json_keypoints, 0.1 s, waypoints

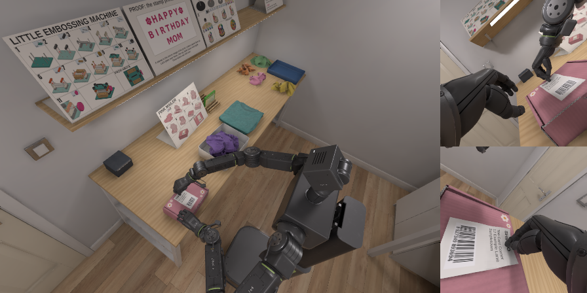R 612 132 80, 10 16 -98, 51 84 18, 0, tips 12 43 102, 19 38 104, 3 41 103, -11 42 102, -23 44 92. L 487 240 153, 55 -12 -83, -82 9 -56, 31, tips 12 -17 105, 18 -61 105, 4 -61 105, -10 -61 102, -23 -63 92. Base. Camera 254 534 1169, 24 -59 -77, -85 -51 12
{"right": {"points": [600.6, 113.5, 198.2, 607.0, 124.1, 78.4, 617.2, 140.9, 82.1], "thumb": [11.8, 43.5, 101.8], "index": [19.5, 37.8, 104.0], "middle": [3.3, 41.5, 103.1], "ring": [-10.9, 42.0, 102.4], "little": [-22.8, 43.7, 91.5]}, "left": {"points": [421.1, 254.0, 252.0, 466.4, 241.9, 138.7, 508.1, 237.4, 167.2], "thumb": [12.3, -17.4, 104.7], "index": [18.1, -60.9, 105.4], "middle": [3.5, -60.5, 105.3], "ring": [-10.4, -61.2, 102.1], "little": [-23.0, -62.9, 91.9]}, "base": [0.0, 0.0, 0.000]}

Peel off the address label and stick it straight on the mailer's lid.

{"right": {"points": [600.9, 113.6, 189.7, 606.4, 122.1, 69.7, 617.1, 139.4, 73.2], "thumb": [14.8, 59.5, 93.9], "index": [16.5, 29.8, 100.0], "middle": [4.3, 37.5, 102.1], "ring": [-10.9, 41.9, 102.4], "little": [-22.7, 43.6, 91.6]}, "left": {"points": [424.9, 298.2, 273.5, 460.7, 277.2, 158.1, 503.8, 272.5, 183.2], "thumb": [12.3, -17.5, 104.7], "ring": [-10.4, -60.6, 102.2], "little": [-23.3, -63.2, 92.1]}, "base": [-0.7, -0.3, 0.001]}
